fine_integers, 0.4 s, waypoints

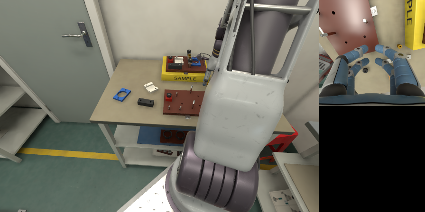R 569 -411 104, 2 1 -100, 54 -84 0, 15, tips 18 -16 146, 18 15 147, -18 15 146, -18 -15 146. Base. Camera 287 141 543, 53 -42 -74, -63 -78 0
56945,-41127,10361,-30127,-8747,-416,1496,1838,-1568,14646,1842,1528,14669,-1842,1507,14614,-1842,-1479,14641,0,0,0

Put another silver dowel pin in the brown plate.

48196,-55866,9678,-30184,-8771,-258,1519,1838,-1628,14648,1842,1540,14665,-1842,1431,14616,-1842,-1489,14637,5,5,-1
